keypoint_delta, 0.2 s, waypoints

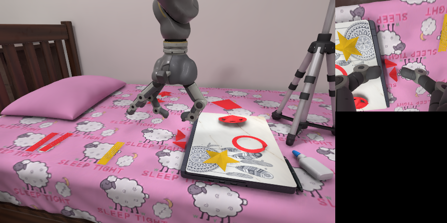R 15 235 511, -2 100 1, -92 -2 40, 36, tips 0 -31 158, 30 124 157, 0 29 160, -30 124 157. Camera 930, -1 39 92, 100 2 0

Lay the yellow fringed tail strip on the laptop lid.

R448500505497500504504500497t500501500i500499500m500499500r500500501
